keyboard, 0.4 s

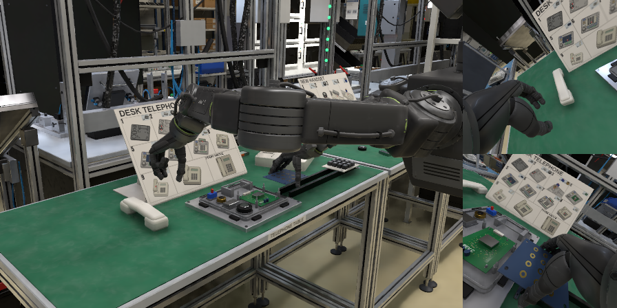R 163 447 1228, -26 96 -8, -72 -14 69, 81, tips 13 -11 103, 18 90 104, 3 88 105, -10 89 102, -24 84 88. L -138 334 935, 2 100 1, 88 -1 -48, 31, tips 13 -17 104, 20 -61 105, 5 -62 105, -8 -34 56, -18 -33 50. Base. Camera 506, 0 29 96, 100 0 0

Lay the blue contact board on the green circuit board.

R> a25 r21 s22 l1 x9
